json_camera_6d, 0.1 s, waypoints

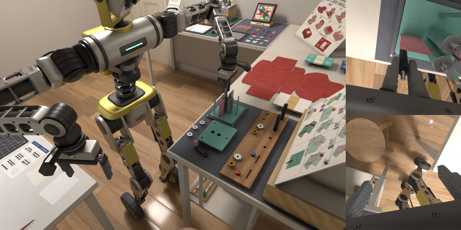R -242 169 633, 8 76 65, -99 -2 14, 110. L 262 -124 1072, 8 76 65, -61 55 -57, 15. Base. Camera 715, -8 -76 -65
{"right": {"position": [-0.242, 0.169, 0.633], "rotation": [-0.118, 0.653, -0.748, -0.990, -0.017, 0.142], "gripper": 0.110}, "left": {"position": [0.262, -0.124, 1.072], "rotation": [0.785, 0.353, -0.508, -0.614, 0.550, -0.566], "gripper": 0.015}, "base": [0.000, 0.000, 0.000]}

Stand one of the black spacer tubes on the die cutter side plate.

{"right": {"position": [-0.241, 0.169, 0.633], "rotation": [-0.110, 0.653, -0.749, -0.991, -0.011, 0.136], "gripper": 0.110}, "left": {"position": [0.262, -0.120, 1.075], "rotation": [0.785, 0.352, -0.510, -0.613, 0.554, -0.563], "gripper": 0.000}, "base": [0.000, 0.000, 0.000]}
